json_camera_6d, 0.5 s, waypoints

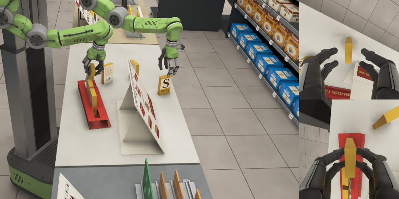R -303 -149 1846, -32 73 61, 91 6 42, 16, tips 19 -13 146, 18 18 146, -18 18 146, -18 -14 146. L 97 -158 1916, -10 83 55, 52 51 -68, 55, tips 18 35 146, 18 -35 146, -18 -36 147, -18 35 146. Base. Camera 1864, 9 -83 -55
{"right": {"position": [-0.303, -0.149, 1.846], "rotation": [-0.272, -0.685, 0.676, 0.906, 0.055, 0.420], "gripper": 0.016, "thumb": [0.019, -0.013, 0.146], "index": [0.018, 0.018, 0.146], "middle": [-0.018, 0.018, 0.146], "ring": [-0.018, -0.014, 0.146]}, "left": {"position": [0.097, -0.158, 1.916], "rotation": [0.851, -0.219, 0.477, 0.516, 0.515, -0.685], "gripper": 0.055, "thumb": [0.018, 0.035, 0.146], "index": [0.018, -0.035, 0.146], "middle": [-0.018, -0.036, 0.147], "ring": [-0.018, 0.035, 0.146]}, "base": [0.000, 0.000, 0.000]}

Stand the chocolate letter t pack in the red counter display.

{"right": {"position": [-0.319, -0.137, 1.854], "rotation": [-0.303, -0.606, 0.735, 0.945, -0.094, 0.312], "gripper": 0.001, "thumb": [0.019, 0.004, 0.139], "index": [0.018, -0.006, 0.135], "middle": [-0.018, -0.006, 0.136], "ring": [-0.018, 0.009, 0.135]}, "left": {"position": [0.097, -0.160, 1.915], "rotation": [0.852, -0.218, 0.476, 0.515, 0.515, -0.685], "gripper": 0.054, "thumb": [0.018, 0.035, 0.146], "index": [0.018, -0.035, 0.146], "middle": [-0.018, -0.036, 0.147], "ring": [-0.018, 0.036, 0.146]}, "base": [0.000, 0.000, 0.000]}
